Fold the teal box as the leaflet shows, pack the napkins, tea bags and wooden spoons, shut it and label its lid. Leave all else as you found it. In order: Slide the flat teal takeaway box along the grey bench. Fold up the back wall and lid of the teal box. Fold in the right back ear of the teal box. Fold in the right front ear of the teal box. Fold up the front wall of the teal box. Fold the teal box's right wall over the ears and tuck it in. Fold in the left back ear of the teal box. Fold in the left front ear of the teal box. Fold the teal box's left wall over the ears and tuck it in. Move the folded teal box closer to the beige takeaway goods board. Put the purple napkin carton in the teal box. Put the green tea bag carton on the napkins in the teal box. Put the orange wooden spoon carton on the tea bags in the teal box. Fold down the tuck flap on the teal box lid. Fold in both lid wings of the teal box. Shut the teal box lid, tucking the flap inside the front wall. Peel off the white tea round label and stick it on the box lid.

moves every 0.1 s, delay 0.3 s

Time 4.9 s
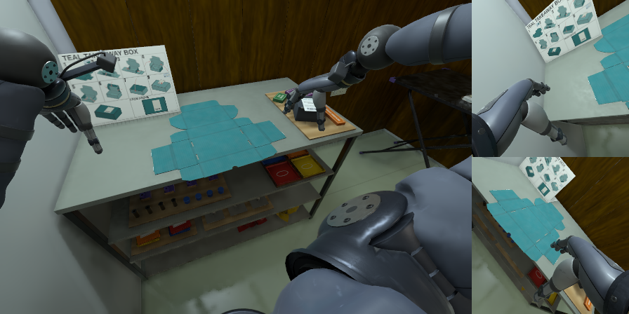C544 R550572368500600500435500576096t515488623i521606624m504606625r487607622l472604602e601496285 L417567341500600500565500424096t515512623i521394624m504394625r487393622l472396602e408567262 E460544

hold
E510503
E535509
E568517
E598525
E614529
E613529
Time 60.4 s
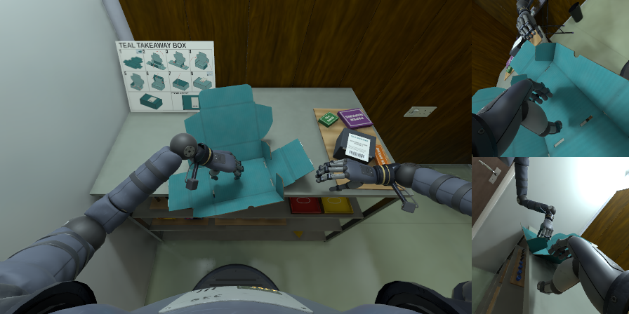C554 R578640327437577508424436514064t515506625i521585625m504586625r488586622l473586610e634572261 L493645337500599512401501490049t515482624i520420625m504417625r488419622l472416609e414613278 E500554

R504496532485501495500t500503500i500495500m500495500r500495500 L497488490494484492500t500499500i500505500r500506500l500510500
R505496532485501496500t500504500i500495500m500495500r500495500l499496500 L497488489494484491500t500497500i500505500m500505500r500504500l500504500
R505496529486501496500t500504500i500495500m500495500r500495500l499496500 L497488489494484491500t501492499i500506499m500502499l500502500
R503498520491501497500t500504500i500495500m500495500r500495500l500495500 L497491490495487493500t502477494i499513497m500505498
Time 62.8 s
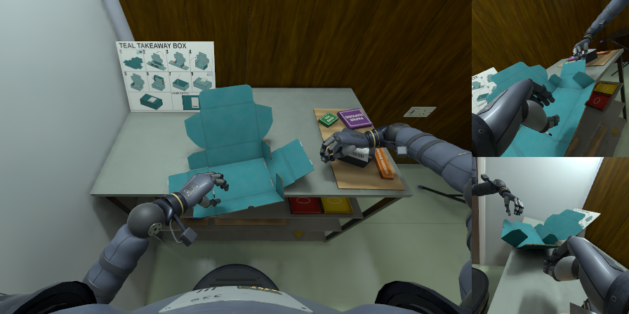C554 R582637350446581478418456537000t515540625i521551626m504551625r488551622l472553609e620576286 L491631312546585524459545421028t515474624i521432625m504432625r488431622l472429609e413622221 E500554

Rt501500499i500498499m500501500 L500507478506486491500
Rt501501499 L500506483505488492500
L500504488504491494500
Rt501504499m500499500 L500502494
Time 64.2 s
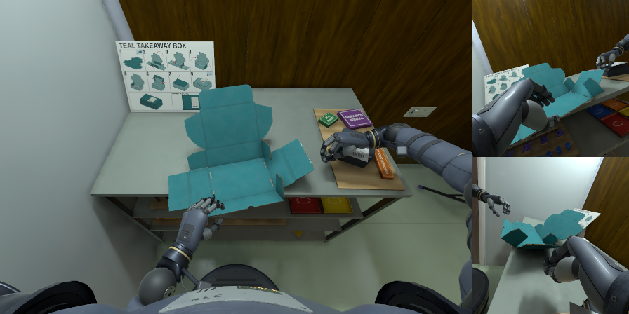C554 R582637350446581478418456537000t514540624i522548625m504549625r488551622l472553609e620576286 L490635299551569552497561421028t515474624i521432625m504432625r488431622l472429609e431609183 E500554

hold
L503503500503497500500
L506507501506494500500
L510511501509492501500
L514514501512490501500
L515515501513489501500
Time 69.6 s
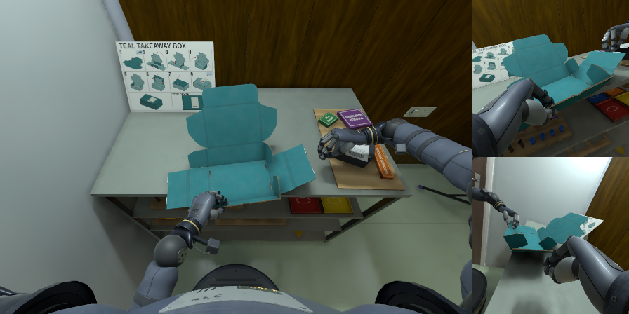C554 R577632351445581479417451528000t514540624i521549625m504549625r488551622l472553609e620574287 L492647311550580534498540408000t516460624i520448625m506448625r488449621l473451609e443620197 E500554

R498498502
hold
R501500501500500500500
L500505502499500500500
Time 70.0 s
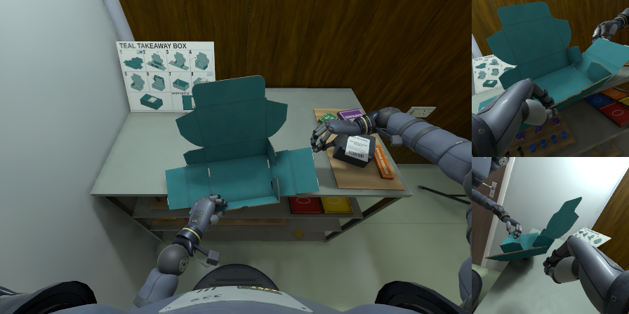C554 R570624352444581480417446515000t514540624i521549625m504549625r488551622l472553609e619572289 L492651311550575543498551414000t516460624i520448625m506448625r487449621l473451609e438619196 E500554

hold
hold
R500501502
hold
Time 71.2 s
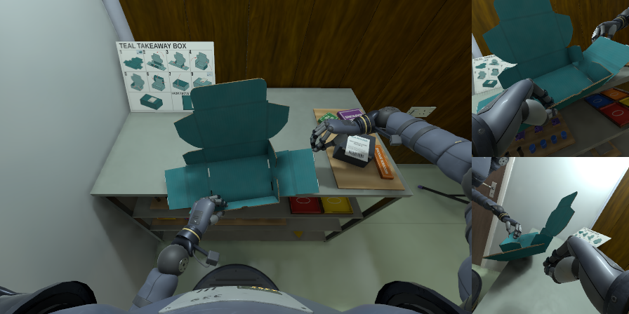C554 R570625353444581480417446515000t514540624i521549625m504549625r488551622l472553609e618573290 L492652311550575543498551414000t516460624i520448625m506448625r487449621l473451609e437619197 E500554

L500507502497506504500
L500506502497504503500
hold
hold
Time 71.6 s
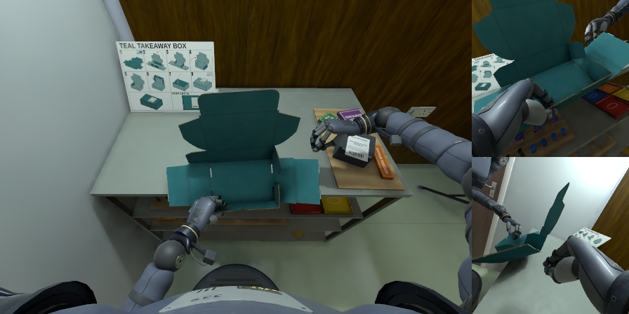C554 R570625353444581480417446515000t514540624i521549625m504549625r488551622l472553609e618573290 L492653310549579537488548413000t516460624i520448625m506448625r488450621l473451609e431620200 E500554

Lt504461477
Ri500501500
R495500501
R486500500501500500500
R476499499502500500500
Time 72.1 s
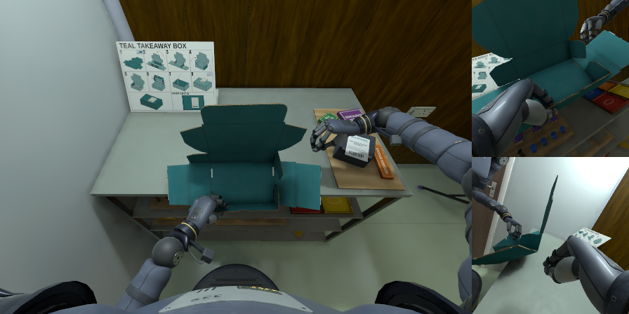C554 R570625353444581480417446515000t514540624i521549625m504549625r488551622l472553609e618573290 L492653310549580534484547413000t516460624i520448625m506448625r488450621l473451609e429621202 E500554

R467499499503500499500
R462499499503500499500
R461498498503500500500
R462498498503500500500
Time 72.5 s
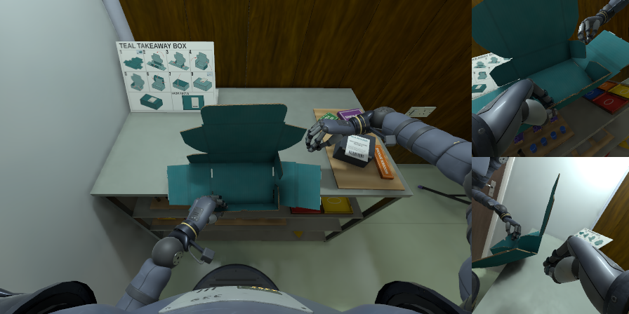C554 R565624352444581481417446514000t514540624i521549625m504549625r488551622l472553609e619573289 L492653310549580534484547413000t516460624i520448625m506448625r488450621l473451609e429621202 E500554

R462499499504500499500
R465499498504500499500
R472499497503501500500
R482500495504502500500
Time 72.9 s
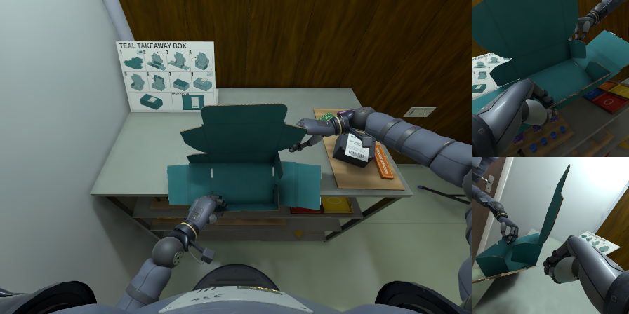C554 R548623351445582485416446511000t514540624i521549625m504549625r488551622l472553609e618573289 L492653310549580534484547413000t516460624i520448625m506448625r488450621l473451609e429621202 E500554

R491501492505503499500
R498501490505503499500
R501501489505504500500
R501501489506504500500
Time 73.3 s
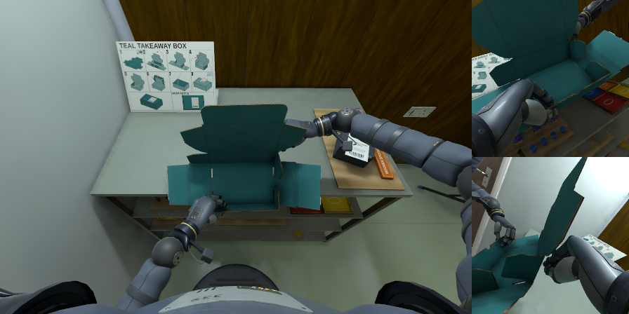C554 R535623350446584491416447509000t514540624i521549625m504549625r488551622l472553609e618573290 L492653310549580534484547413000t516460624i520448625m506448625r488450621l473451609e429621202 E500554

R500501489506503500500t501503499i501502500
R500502490505503500500
R501503492504503499500
R501503494503502499500
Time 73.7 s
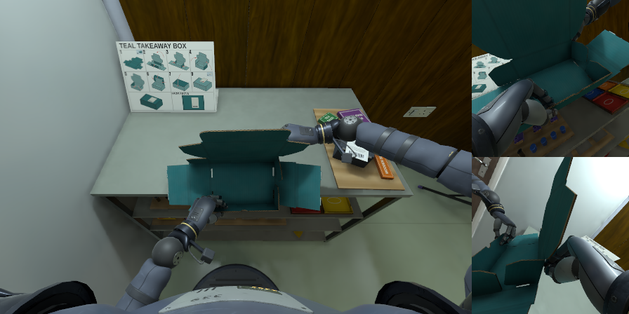C554 R535623345447585501416447509000t514540624i521549625m504549625r488551622l472553609e623573284 L492653310549580534484547413000t516460624i520448625m506448625r488450621l473451609e429621202 E500554

R500503495503502500500i500502500
R500501499501500500500 L501503502
R500499507496498501500
R505497511494497501500t500500499i501508502m500504501r499503501l499503501
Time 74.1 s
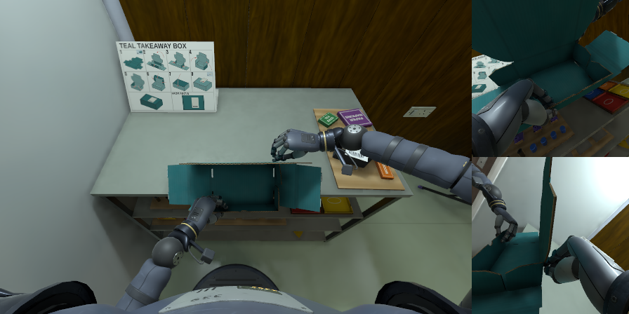C554 R535624342448585509415447509000t514539624i522548625m504549625r488551622l472553609e626572279 L492654310549580534484547413000t516460624i520448625m506448625r488450621l473451609e429621202 E500554

R516495510496497500500t500485502i503520504m500518503r499514502l496515503
R528495505497498500500t500469501i503538503m500529502r499532501l498528502 Lt504461477i499520490r501505498
R540496501t500466500i501537500m500529500r500533499l501530498
R547496499i499525497r501523498l503521497
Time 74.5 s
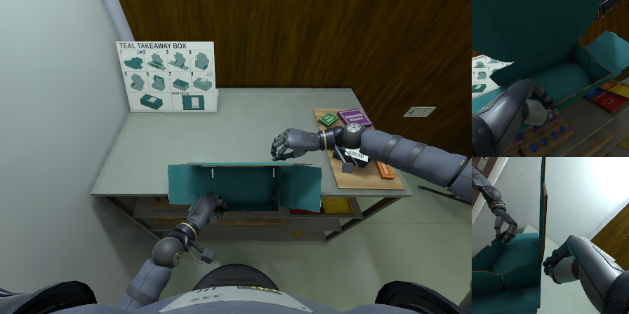C554 R536624343447585505416447509000t514539624i522549625m504550625r487552622l472554610e625572280 L492653310549580534484547413000t516460624i520448625m506448625r488450621l473451609e429621202 E500554

R549496498t501490499i498511496m500513498r501510498l502512497
R548498498501500500500i498504498l501504499
R547499497502499500500i499501499l501502499
R540504492506498501500
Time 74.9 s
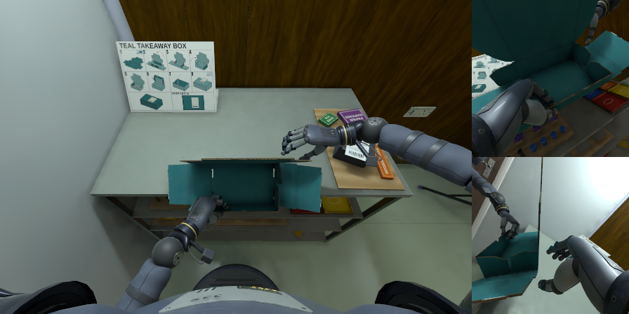C554 R552621344447585502416447509063t514506624i523587628m504582627r487586622l471586610e629570276 L492653310549580534484547413000t516460624i521448625m506448625r488450621l473451609e429621202 E500554

R528513485512498503500t500501500
R517520481515497504500i499499500
R512521481517496504500l499503499e505501485
R510522481518496503500
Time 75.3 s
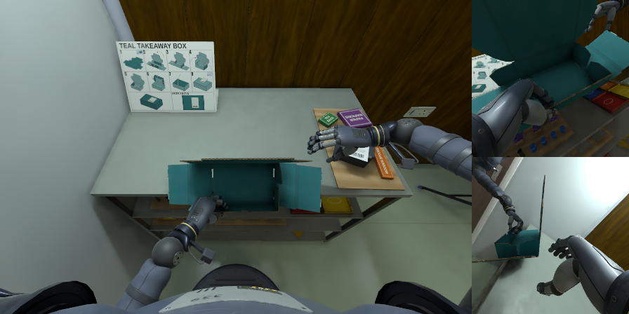C554 R572621341446584506416446506071t515503624i522590625m504589625r487589621l473589609e633567269 L492653310549580534484547413000t516460624i521448625m506448625r488450621l473451609e429621202 E500554

R508522481518497503500
R508522480517496504500 Li498519491m499511494
R509522481517496504500
R509522481518497504500 Lm500510495
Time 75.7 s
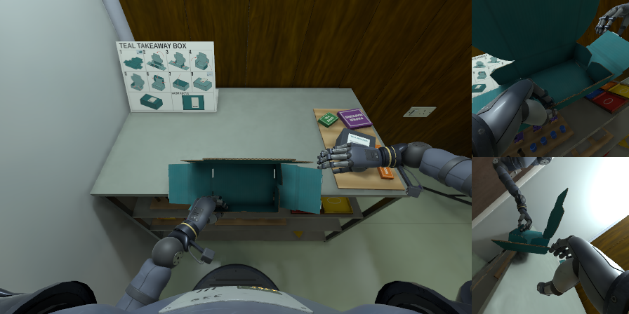C554 R578629333441577524420442487070t515504624i520589625m504589625r487590621l473589609e635568262 L492654310549580534484546413000t516460624i521448625m506448625r488449621l473451609e429621202 E500554

R509522481518497504500 Li498518491m501507497
R508519484515497503500
R506515489511497502500 Li498519491m500509496
R503509494507498501500
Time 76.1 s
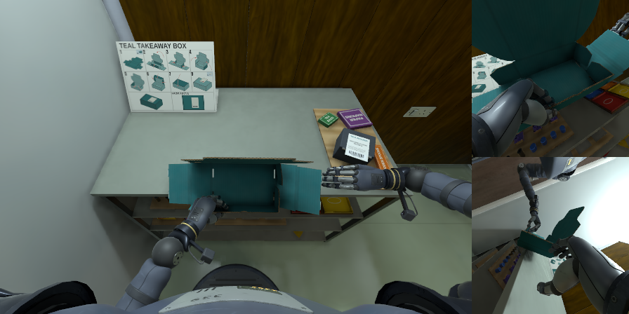C554 R582638325435564540424443468070t515504624i521589625m504589625r487590621l473590609e636571257 L492653310549580534484546413000t515460624i522448625m504448624r488450621l473451609e429621202 E500554

R501504498
hold
hold
hold
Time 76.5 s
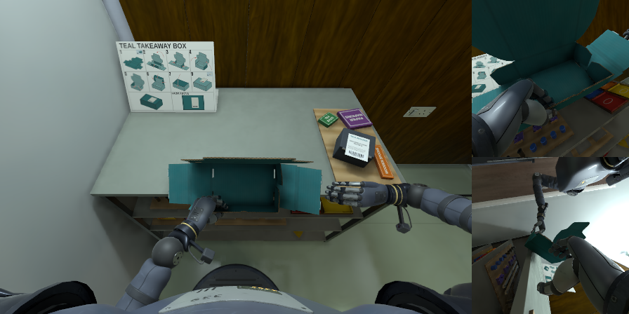C554 R584644319431554548428448455070t515504624i521589625m504589625r487590621l473590609e635575255 L492653310549580534484546413000t515460624i521448625m504448625r488449621l473451609e429621202 E500554

Re500502497
Re499508493
Re498511490
Re497512490
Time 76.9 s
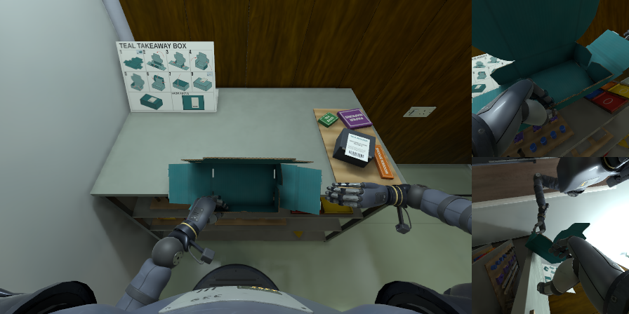C554 R584644319431554548428448455070t515504624i521589625m504589625r487590621l473590609e635575255 L492653310549580534484546413000t515460624i521448625m504448625r488449621l473451609e429621202 E500554

Re497511490
Re496513490
Re495514490
R500501501e494515490
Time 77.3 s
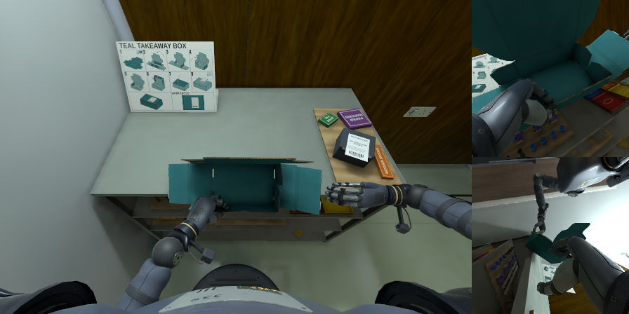C554 R584644319431554548428448455070t515504624i521589625m504589625r487590621l473590609e634579252 L492653310549580534484546413000t515460624i521448625m504448625r488449621l473451609e429621202 E500554

Re493516490 Lm501508497r501506497
Re492517490
Re491518490
Re490519491 Lm500509496
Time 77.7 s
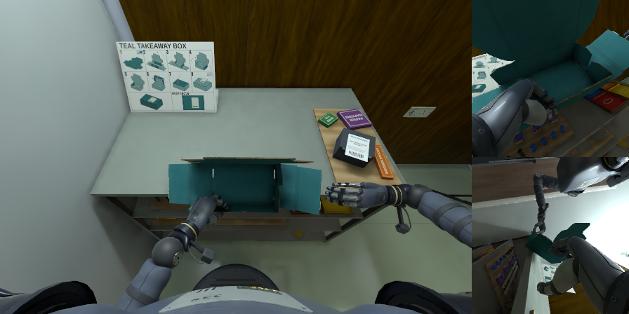C554 R584645319431554548428448455070t515504624i521589625m504589625r487590621l473590609e632585247 L492654310549580534484546413000t515460624i521448625m504448625r488449621l473451609e429621202 E500554

Re488520491
Re485522492
Re484522493
Re483522495
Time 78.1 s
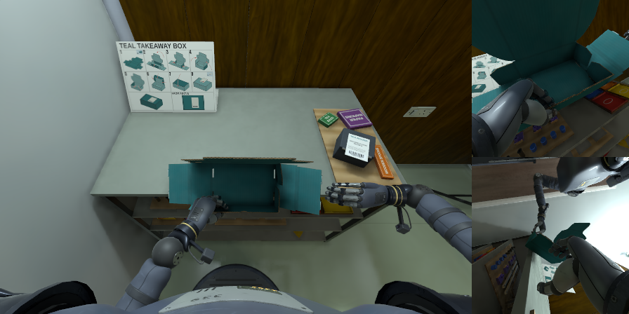C554 R584644319431554548428448455070t515504624i521589625m504589625r487590621l473590609e628593243 L492653310549580534484546413000t515460624i521448625m504448625r488449621l473451609e429621202 E500554

Re484518497
hold
hold
hold
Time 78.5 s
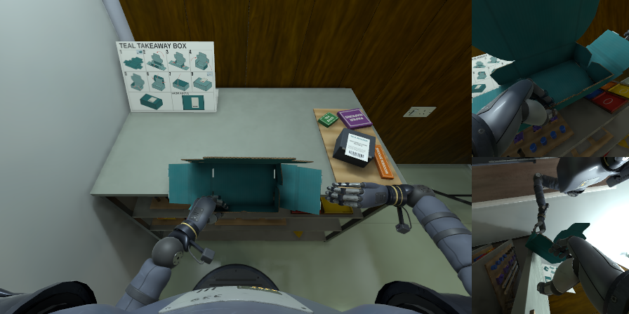C554 R584644319431554548428448455070t515504624i521589625m504589625r487590621l473590609e621602240 L492653310549580534484546413000t515460624i521448625m504448625r488449621l473451609e429621202 E500554

R492502500 L501504501502500500500
R483503498 L501505500505500500500
R477504497 L501505499506500500500
R474505497 L501504499506500500500
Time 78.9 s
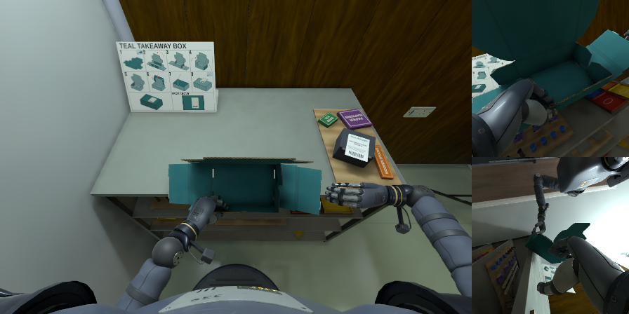C554 R584645319431554548428448455070t515504624i521589625m504589625r487590621l473590609e619605239 L492654310549580534484547413000t515460624i521448625m504448625r488450621l473451609e429621202 E500554

R473504496
R474501495e492508489 L500503500
R474497493e494506488
R475492492
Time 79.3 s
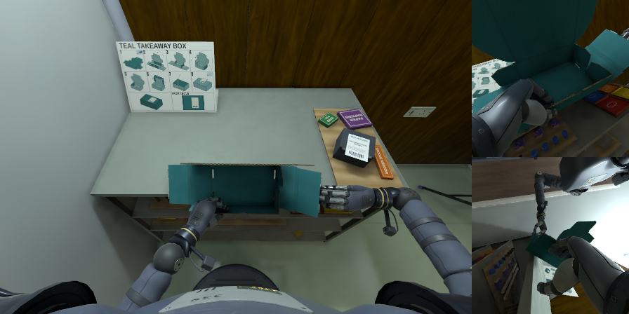C554 R573647318431554548428448455070t515504624i521589625m504589625r487590621l473590609e617607236 L492655309549577541484555418000t515460624i521448625m504448625r488450621l473451609e426620201 E500554

R477489490
R479487489500501500500m501500500
R480486489500501499500m501501500
R479486489500501499500
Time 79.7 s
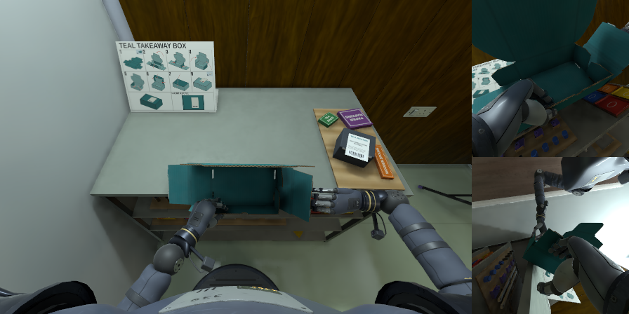C554 R562644314431554548428448455070t515504624i521589625m504589625r487590621l473590609e615608231 L492655309549577541484555418000t515460624i521448625m504448625r488450621l473451609e425620201 E500554

R480488491500501499500
R483492493
R491496496m500502500
R497499499m500501500
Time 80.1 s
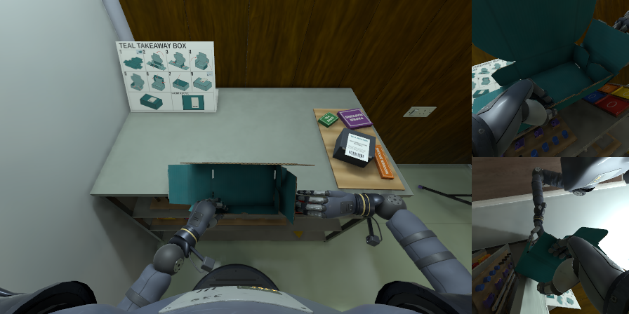C554 R553638309433555549426449456070t515504624i521589625m505589625r487590621l473590609e616607225 L492655309549577541484555418000t515460624i521448625m504448625r488450621l473451609e425620201 E500554

R500500500500500500500i501501500
Rm499500500
R499500501501500500500t500501500m499499500r500499500l499501500
R496499500503500500500 L501501500502500500500
R493499500505501500500t500502500i499500500l499500500 L500502499505500500500
R486502504t500507500i500497500m500499500r500499500 L500503498506499500500
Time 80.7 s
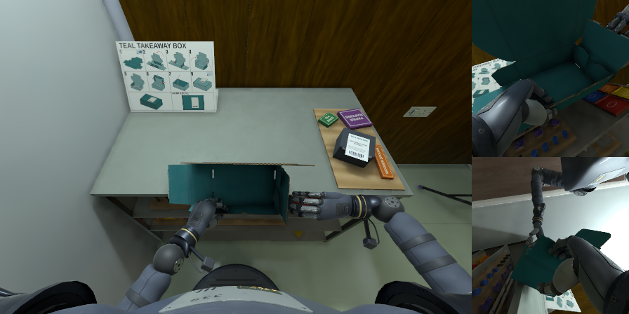C554 R550637308433555550426449456070t515504624i521588625m504589625r487590621l473590609e616606223 L492655309549577541484555418000t515460624i521448625m504448625r488450621l473451609e425620201 E500554

R480506507501500500500t501511500i500495500m500497500r500498500l500499500 L500503498505499500500
R478505506t501515500i500492500m500495500 L501502499503500500500
R478502503t500498500i500499500m500497500r500497500l500498500e489510503 Lt504461477i498520490m501508496r501505498
R478501502r500498500e490509501
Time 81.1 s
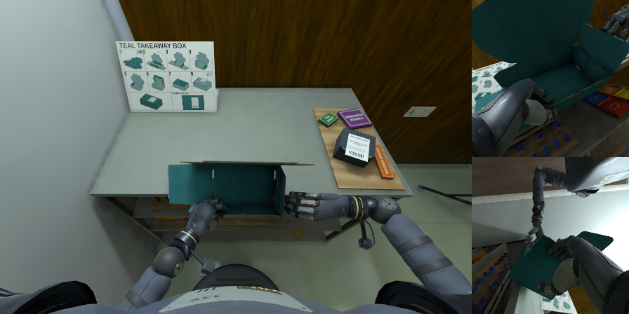C554 R546637309433553553425452454066t515507624i521587625m504588625r487589621l472590609e614608223 L492655309549574546484559421000t515460624i521448625m504448625r488450621l473451609e424619201 E500554

R479501502500502498500t499493500i500505500l500498500
R485505505500507493500
R491507507500511489500i500503500r500499500
R495506506500510490500i499500500
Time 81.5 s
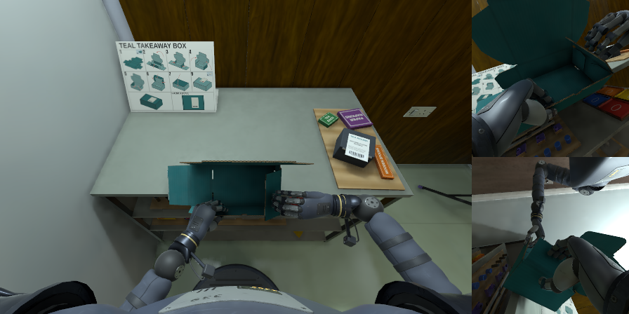C554 R537638310433553553426452454056t515512624i521581625m504584625r487586621l472588609e610612225 L492655308549573548484562423000t515460624i521448625m504448625r488450621l473451609e424619201 E500554

R497504504500508492500i500499500m501500501
R498504504500508492500m501499501
R497505505499508492500i500497500m501497500r500498500l500498500
R497507506499510490500t501509500i500496500m500498500
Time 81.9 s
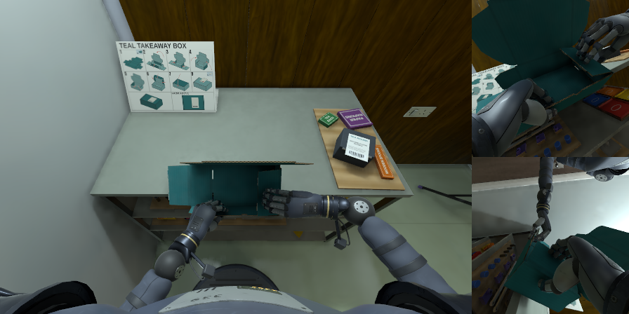C554 R533640312447560560415462464060t515509624i521585625m504584625r487585621l472587609e611611224 L492655308549573548484562423000t515460624i521448625m504448625r488450621l473451609e424619201 E500554

R497508508500511488500t501518498i500491499m500496499r500496500l500496500
R498508508500512488500t502530494i500486498m500492499r500495500l500495500
R498507507500511489500t502524495i500489499m500493499
R498506506500508492500t502520497i500489499m500493500r500495500l500496500
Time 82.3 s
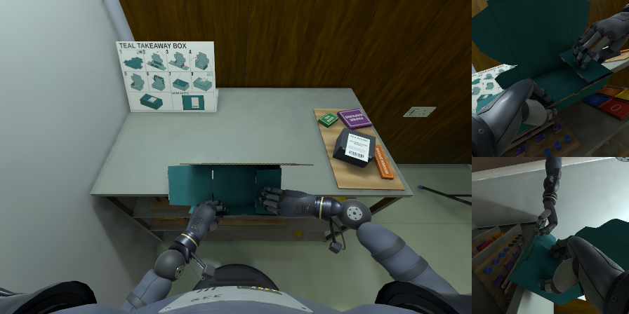C554 R532642314464566565407473476056t515511624i521582625m504583625r488583621l473585609e613609225 L492655308549573548484562423000t515460624i521448625m504448625r488450621l473451609e424619201 E500554

R498506506499505494500t502518497i500491499r500495500l500496500
R498506505499504495500m500497500
R499507506499504496500t502513498i500495500m500499500
R499507506499503497500t502510499i500496500
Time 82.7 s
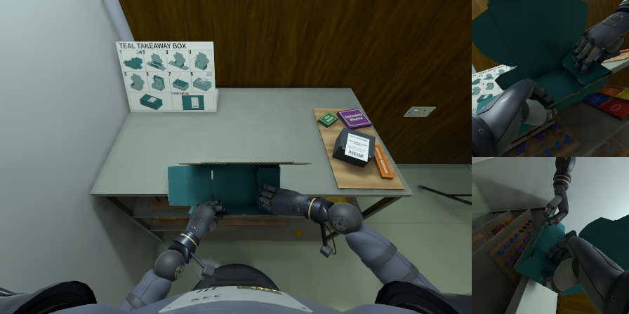C554 R533644317485570570401488491038t515522623i521574625m504576624r488578621l473580609e607613223 L491655308549573548484562423000t515460624i521448625m504449625r488450621l473451609e423619201 E500554

R500507506499503497500t502512498i499496499
R501507506499503496500t503520495i499492498m500498499
R502507506499503496500t503522494i499491498m500497499
R503507506t504522494
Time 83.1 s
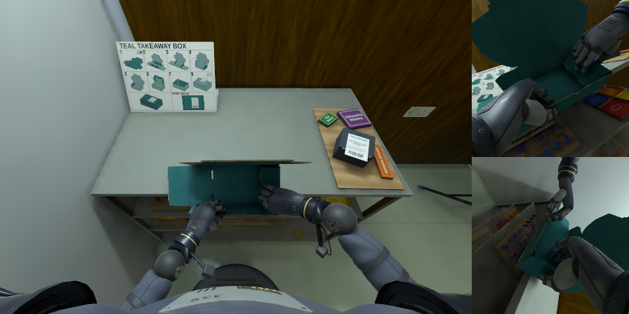C554 R533645318494571570400495497034t514524623i521572625m504574624r488574622l473577609e602616222 L492655309549573548484562423000t515460624i521448625m504449625r488450621l473451609e424619201 E500554

R503507506t504526492i500485497m500491499r500494500l500494500
R504508506t505526491i500483496m500490498
R505508507t505527491i500482496m500489498l500495500
R505509506t505528490i500481496m500488497r500495499
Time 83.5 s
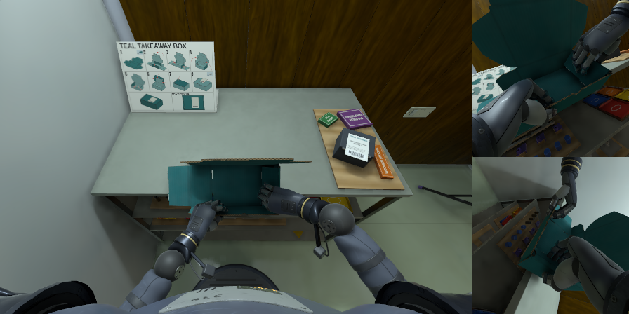C554 R534646319499571570400498501031t514527623i520572624m504574624r488574622l473577609e599618221 L492655309549573548484562423000t515460624i521448625m504449625r488450621l473451609e424619201 E500554

R506509506 L501502504
R507509507t505530488i500482496m500489497r500495499
R508509507
Rt505531487i500480495r501494499
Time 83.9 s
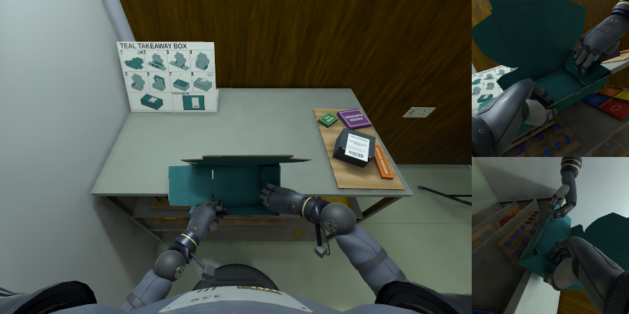C554 R535646319499571570400498500029t514529623i521572625m504573625r487570622l473571609e600618221 L492655309549572548484562423000t515460624i521448625m504449625r488450621l473451609e424619201 E500554

hold
R506510507t505532486i499479494m501487496
hold
hold
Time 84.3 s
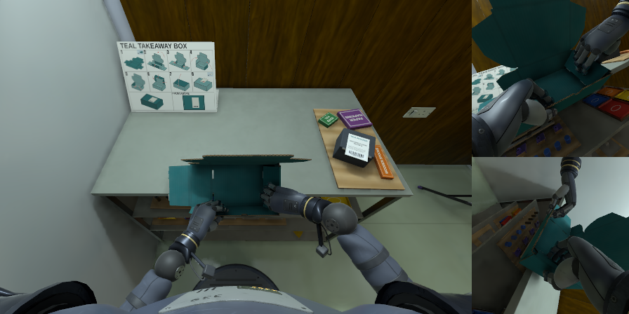C554 R536646319498571570400497500028t514530622i521572625m504574625r487570622l473570609e602617222 L492655309549572548484562423000t516460624i521448625m504449625r488450621l473451609e424619202 E500554

R506508506499500500500
R506507504499498501500
R506505503499496503500
R506502502500495505500 Li498521489r500503499
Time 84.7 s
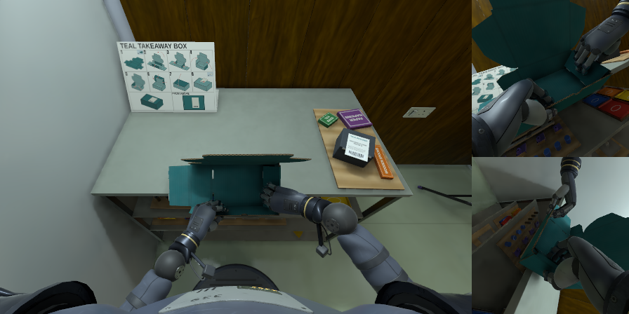C554 R536646320498571571400497500027t514531622i520572625m504574625r488570622l473570609e602617222 L492655309549572548484562423000t516460624i521448625m504449625r488450621l473451609e424619202 E500554

R505500501500495505500e519487507
R503499500500496504500t505529487i500478494r500492498e515489506
Rt505532485i500476493m500486496l500499500 Lr501505498
Ri500476493m500486496l500496500
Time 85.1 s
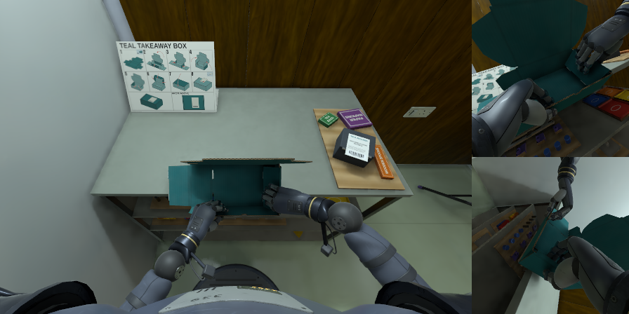C554 R536645319489570570401491494025t514532622i520572625m504573625r488570622l473570609e608613223 L492655308549573548484562423000t515460624i521448625m504449625r488450621l473451609e424619201 E500554

hold
hold
hold
Rt504534484l500499500
